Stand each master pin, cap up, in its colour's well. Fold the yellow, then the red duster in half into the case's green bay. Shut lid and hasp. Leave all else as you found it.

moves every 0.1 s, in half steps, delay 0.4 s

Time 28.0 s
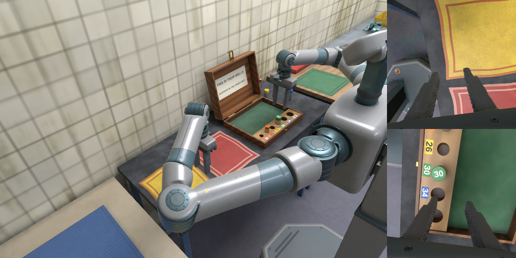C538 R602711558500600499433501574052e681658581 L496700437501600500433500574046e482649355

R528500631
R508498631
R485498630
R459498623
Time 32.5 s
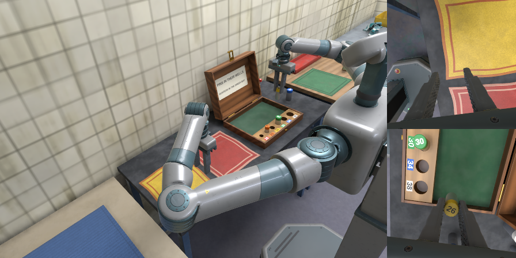C538 R602700572500600501433500574025e686652581 L496700437501600500433500574046e482650355

R456508370
R464524389
R475544423
R488562455
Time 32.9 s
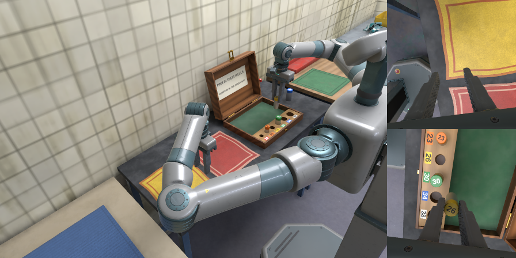C538 R595700550500600501433500574025e673649582 L496700437501600500433501574046e482649355

R496570480
R502560491
hold
R502514498
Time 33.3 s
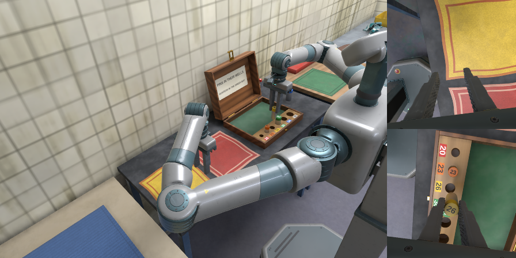C538 R589703534500600501433500574025e658649581 L495700437501600500433500574046e482649355

hold
hold
hold
hold
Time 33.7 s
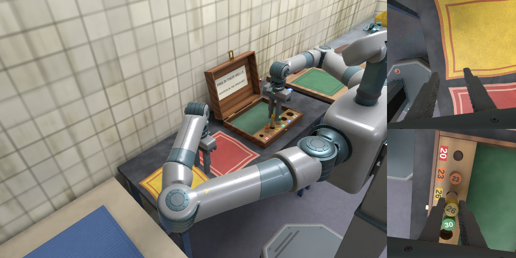C538 R588714532500600500433500574025e657656581 L496700437501600500433500574046e482649355

hold
R504498501
hold
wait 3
R502506502
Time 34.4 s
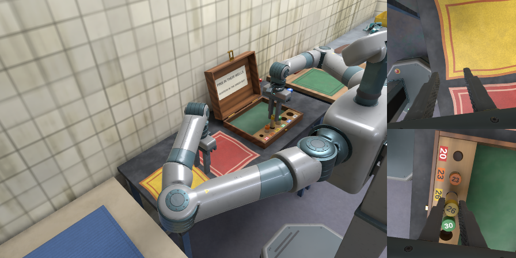C538 R588714532500600500433500574025e657656581 L496700437501600500433500574046e482649355

R502514502
R502524502
R502530500
R502536500
R502538500
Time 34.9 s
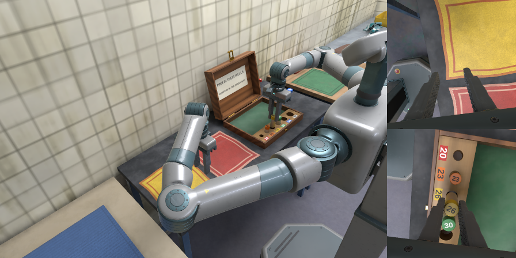C538 R588714532500600500433500574025e657657581 L496700437501600500433500574046e482649355

R504528499
hold
hold
hold
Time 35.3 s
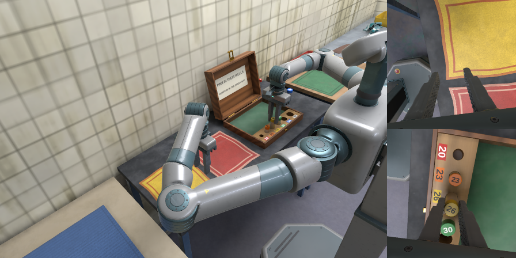C538 R588719532500600500433500574025e657660581 L496700437501600500433500574046e482649355

R502498500
hold
R502500500500500500535
hold
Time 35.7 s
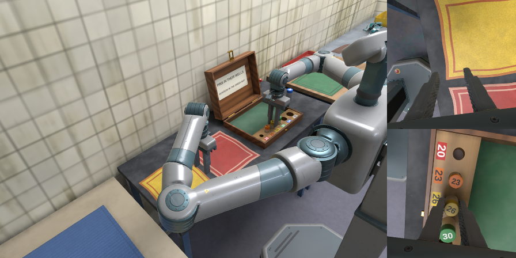C538 R588723532500600500433500574025e658662581 L496700437501600500433500574046e482649355

hold
hold
R504480501
R505446503
R515426523
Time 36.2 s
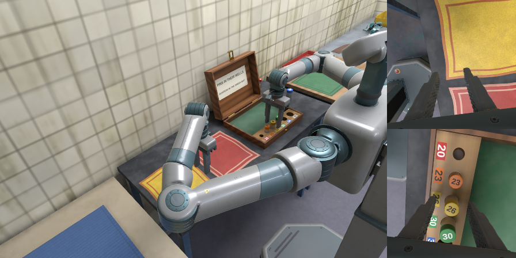C538 R588723532500600500433500574060e658662581 L496700437501600500433500574046e482649355

R533428556
R552448589
R565470611
R571486620e618488497
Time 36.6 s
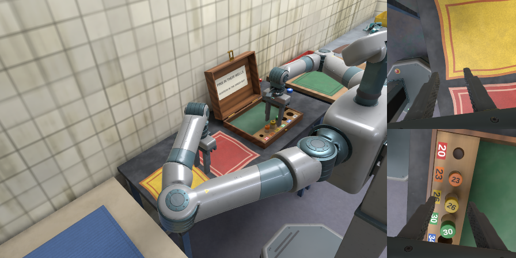C538 R589719533500600500433500574060e658661581 L496700437501600500433500574046e482649355

R573496623e615490492
R574498625
R574498625
R572498626
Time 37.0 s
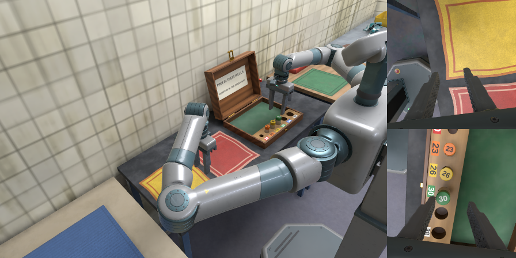C538 R596711547500600499433500574060e670655582 L496700437501600500433500574046e482649355

R572498626
R572498626
R572498626
R574500625e546492486
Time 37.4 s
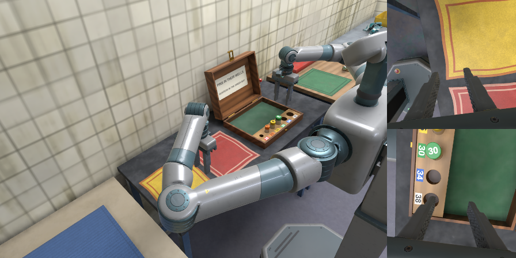C538 R608711568500600499433501574060e690654580 L496700437501600500433500574046e482650355

R573500623
R567502614
R558508600
R542512573
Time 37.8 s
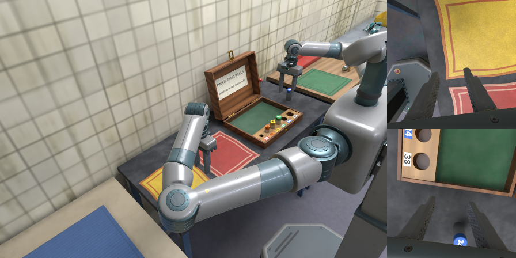C538 R619711589500600499433501574060e702654577 L496700437501600500433500574046e482650355

R525508542
hold
hold
hold
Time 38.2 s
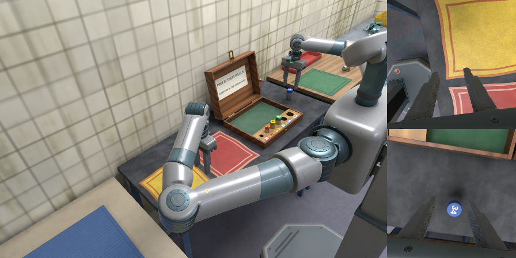C538 R630712607500600499433501574060e708653575 L496700437501600500433500574046e482650355

hold
hold
hold
R499498496
hold
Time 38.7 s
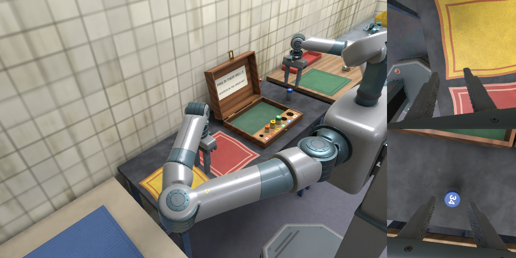C538 R632713611500600499433500574060e709654575 L496700437501600500433500574046e482650355

R499498496
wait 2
R500522498
R500544498
R500562498
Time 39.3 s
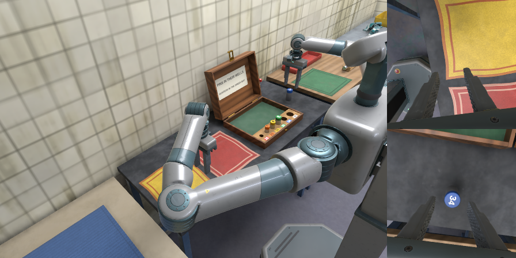C538 R632713611500600500433500574060e709654575 L496700437501600500433500574046e482650355

R500562500
R500544500
hold
hold
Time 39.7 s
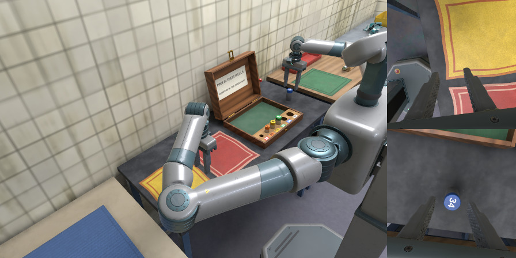C538 R632717611500600500433500574060e709655575 L496700437501600500433500574046e482650355

hold
R502498498
hold
R502498498500500500460
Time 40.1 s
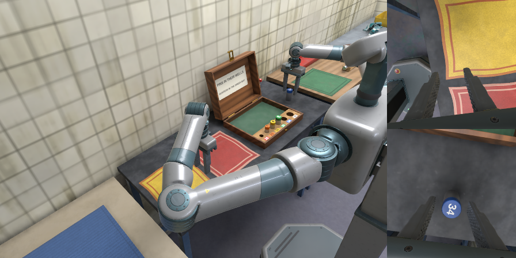C538 R631724611500600500433500574060e709658575 L496700437501600500433500574046e482650355

R502498498500500500460
R502498498500500500460
R502498498500500500490
R502482498500500500490
R502452498500500500490
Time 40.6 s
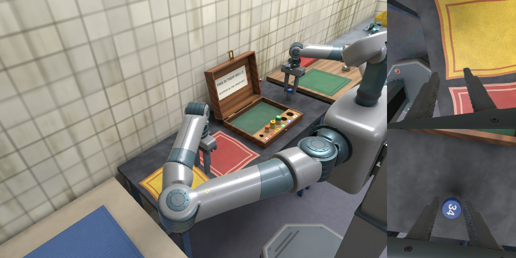C538 R631724611500600500433500574034e709658575 L496700437501600500433500574046e482650355

R495422485
R485408458e495470503
R472420428e495472503
R463448402e491482504
R457474386e483490508
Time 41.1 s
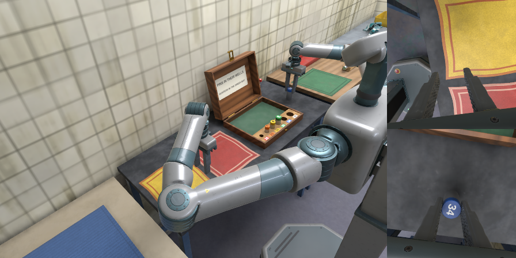C538 R632722611500600499433501574033e709657575 L496700437501600500433501574046e482650355

R456490379
R455494377
R455494375
R452496373
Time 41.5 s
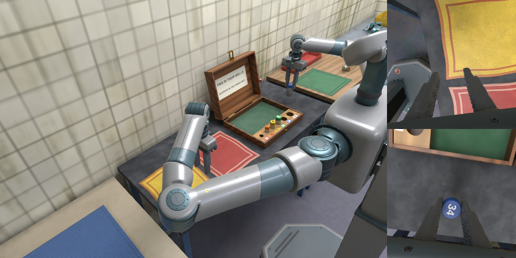C538 R627710599500600500433500574033e708653575 L496700437501600500433500574046e482649355

R452496373
R452498373
R453496375
R460504388
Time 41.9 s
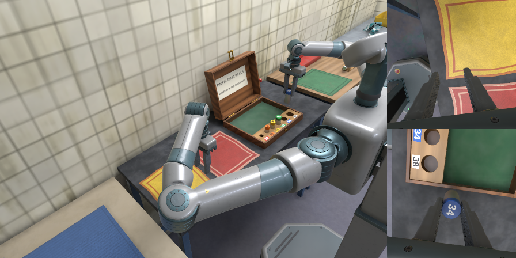C538 R620709580500600500433500574033e705653577 L496700437501600500433500574046e482650355

R469516413
R482520443
R491514469
hold
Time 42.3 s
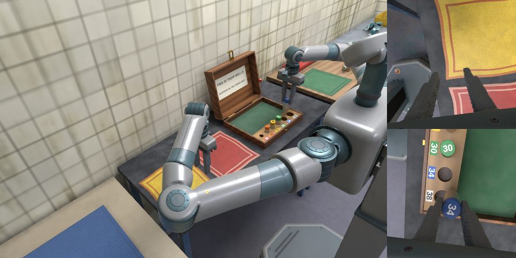C538 R612709559500600500433500574033e695653579 L496700437501600500433500574046e482650355

hold
R502498498
hold
hold
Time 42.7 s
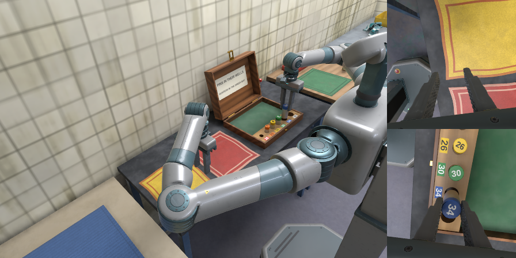C538 R608712550500600500433500574033e687655581 L496700437501600500433500574046e482650355

hold
hold
R502496502
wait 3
R502504498
R502512498
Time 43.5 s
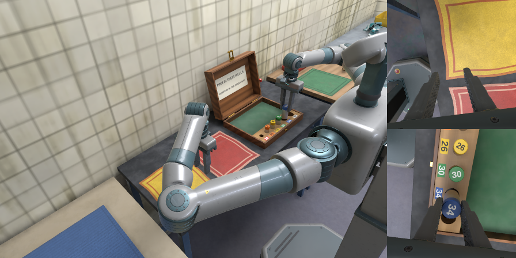C538 R608713550500600500433500574033e686655581 L496700437501600500433500574046e482650355

R502522498
R502528498
R502534498
R502538500e500512498
R502528500e500510498
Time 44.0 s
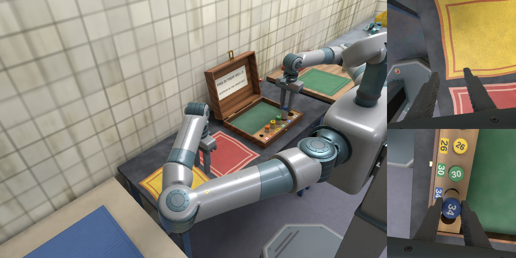C538 R608714550500600500433500574033e687656581 L496700437501600500433500574046e482650355

Re498504498
hold
hold
R502500498500500500531
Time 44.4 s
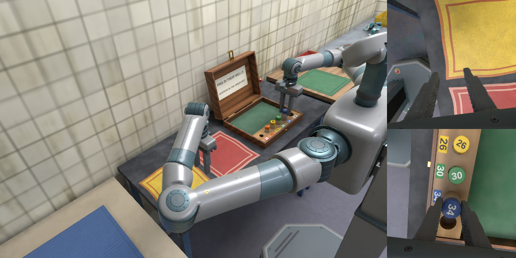C538 R608720550500600500433500574033e687659581 L496700437501600500433500574046e482650355

hold
hold
hold
R502494502
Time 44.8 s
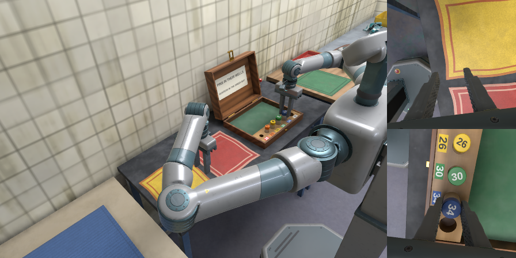C538 R608722550500600500433500574033e687659580 L496700437501600500433500574046e482650355

R502466508
R500440520500500502500
R500440555497500505500
R501458590495500507500
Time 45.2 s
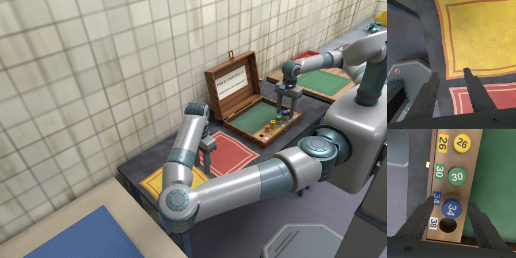C538 R608722550500600499433501574064e687659580 L496700437501600500433500574046e482650355

R501480618493500508500
R500490633493500508500
R501496637494500509500
R499496637494502509500
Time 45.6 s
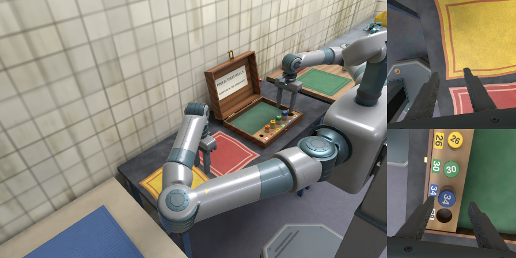C538 R608714555499600499433500574064e689656580 L496700437501600500433500574046e482650355

R499498637494502509500e504498499
R499498637494500509500
R492498637494500509500
R482496637494500509500
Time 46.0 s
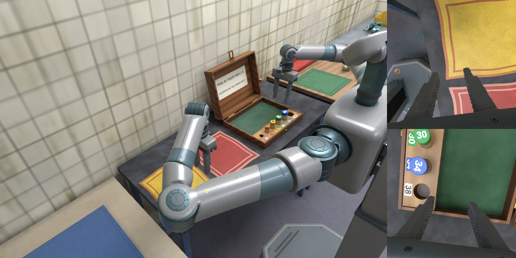C538 R607712577494600494433501574064e695656579 L496700437501600500433500574046e482650355

R467496632494500509500
R453498627496500509500
R439498617496500509500
R429498607495500507500e366490506
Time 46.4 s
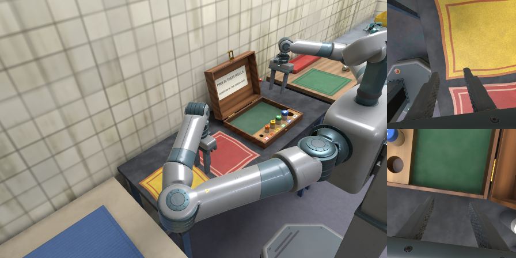C538 R606712599489599489433501574064e694656579 L496700437501600500433500574046e482649355

R426496592497500507500
R427496577499502506500
R445498551501502504500
R469498527
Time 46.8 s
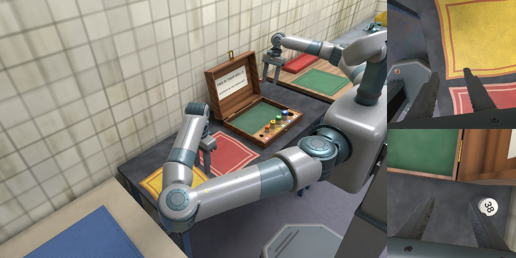C538 R598712620484597484433501574064e681656581 L496700437501600500433500574046e482649355

R488498509
hold
hold
hold
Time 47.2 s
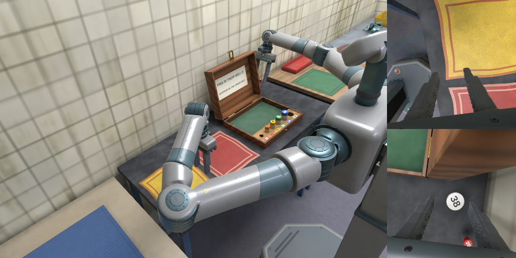C538 R588712632481596482433501574064e659654581 L496700437501600500433500574046e482650355

R499522496
R497544495
R496562493
R496562493
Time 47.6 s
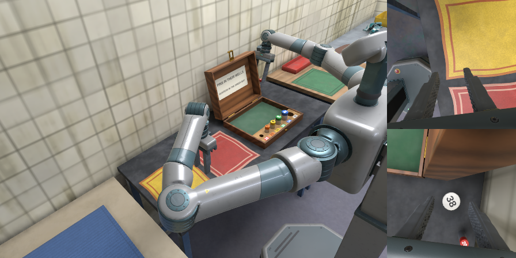C538 R587712633481597483433500575064e656654581 L496700437501600500433500574046e482650355

R499544494
hold
hold
hold
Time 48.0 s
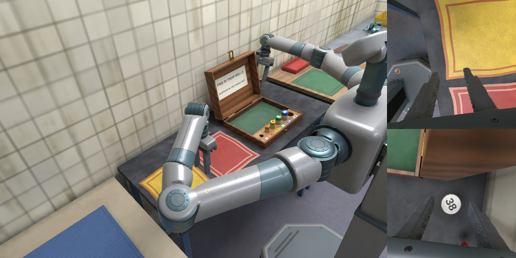C538 R586719633481597483433500575064e656657581 L496700437501600500433500574046e482650355

hold
R502498498500500500460
R502498498500500500460
R502498498500500500460
R502498498500500500463
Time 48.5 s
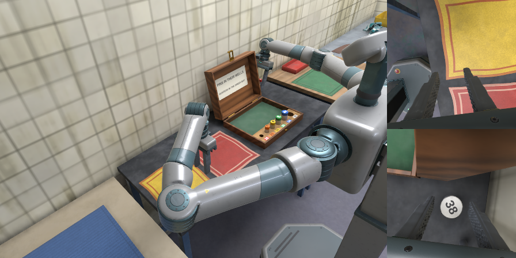C538 R585723632481597483433500575064e656660581 L496700437501600500433500574046e482650355

hold
hold
R504480499
R506448501
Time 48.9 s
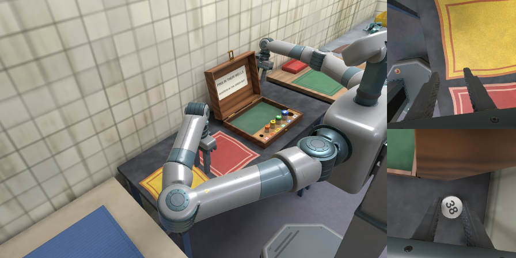C538 R585723632481597483433500575037e656660581 L496700437501600500433500574046e482650355

R521418491e521460504
R543406470e563460509
R567418441e606474510
R582448417e635494502
R582472396e638506495
R575488384e634512486
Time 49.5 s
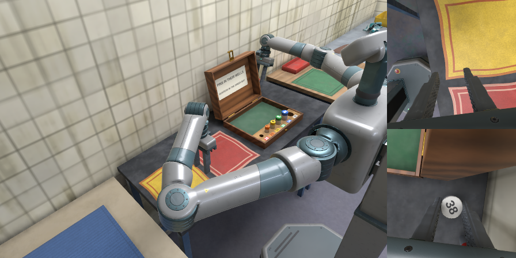C538 R587716632481597483433500575037e657657581 L496700437501600500433501574046e482650355

R563494372e613510484
R551494366e600506481
R544494362e590502479
R540494363e575498480
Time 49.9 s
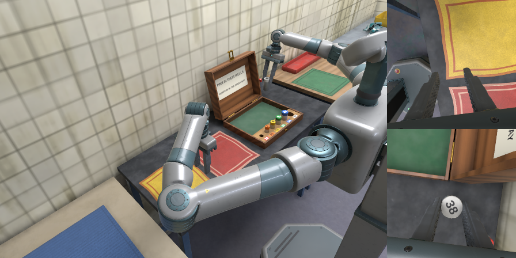C538 R598708621481597484434500575037e678654582 L496700437501600500433500574046e482650355

R540496361
R540496361
R540496363
R540496363
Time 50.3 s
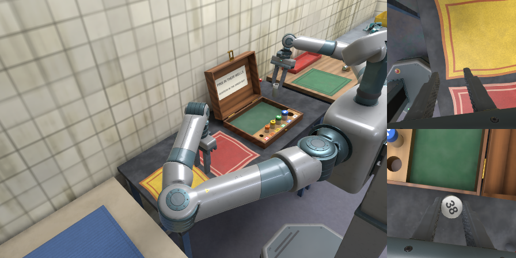C538 R608708598481597484434499575037e697656579 L496700437501600500433501574046e482649355

R535502376
R528514402
R519518435
R509514465
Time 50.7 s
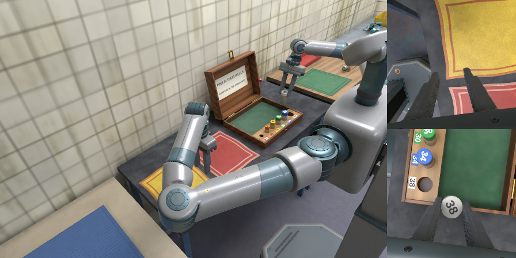C538 R614708576481597484434500575037e709655575 L496700437501600500433501574046e482649355

hold
hold
hold
hold
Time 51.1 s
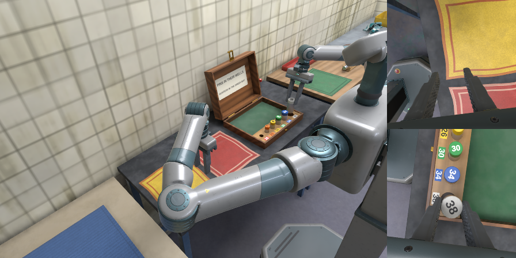C538 R618710561481597483433500575037e715656572 L496700437501600500433500574046e482649355

R502494498
R502496498
R502502498
R502512498
R500520498
R500528498
R502534498
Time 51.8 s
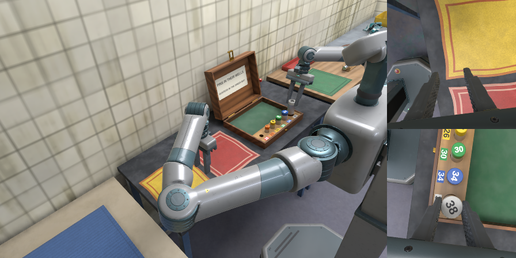C538 R619711560481597483433500575037e716656572 L496700437501600500433500574046e482649355

R502536498
R502524498
R502512500
hold
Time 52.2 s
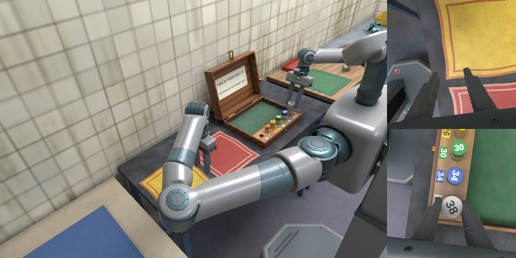C538 R618715560481597483433500575037e716657572 L496700437501600500433500574046e482649355

hold
hold
R502498498500500500513
hold
